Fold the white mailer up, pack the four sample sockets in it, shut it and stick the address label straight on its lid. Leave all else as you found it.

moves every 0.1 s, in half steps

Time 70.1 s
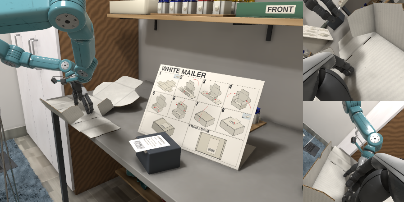C520 R419592504491596526457473586021t507528623i521562627m503565628e443505420 L413619539506600503426502568095t515508623i521398625m504398625e325560562

R519504464503538503500t503480500i500522499m501516498
R518504463503538503500t504491500m500510498 Lm501503501
R520504462505540504500t503497500e480566401 Lt501496501
R519504461505540504500t503499501e471566409
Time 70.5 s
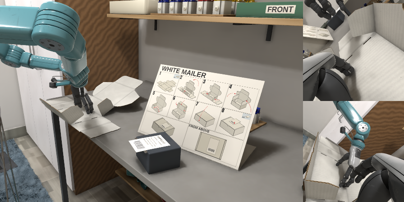C520 R423593496497595530484470594060t511509624i521584626m504583626e441517399 L413619539506600503426502568095t515508623i521398625m504398625e325560563

R519504464506540502500e467560421
R519506464506538502500e465554430
R519508464507538501500t501501500e464546440
R516512464510538500500t501501500e465538448 L493518499m502503501
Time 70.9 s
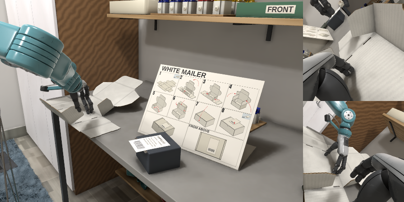C520 R427594489505594534511466593061t513508624i521584626m504584626e434528384 L413619539506600503426502568095t515508623i521398625m504398625e325560563

R514514467514538499500
R510518469514538499500t501500500
R507520472515536497500t501500500
R507522475518536497500t501500500
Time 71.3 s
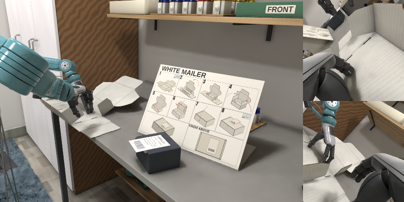C520 R430597482516590540535457583061t514509624i521584626m504584626e428535377 L413619539506600503426502568095t515508623i521398625m504398625e325560562

R506524474519534495500t501500500
R505526475519534495500
R505526475519534495500
R505526475519534495500
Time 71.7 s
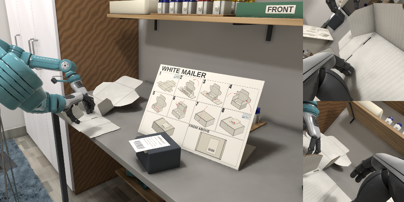C520 R431602477529583547552445565061t515509624i521584626m504584626e424542376 L413619539506600503426502568095t515508623i521398625m504398625e325560562

R505526475519534495500
R505528475519534495500e486546517 Lm502503501
R506532477519534495500
R506538479519534495500
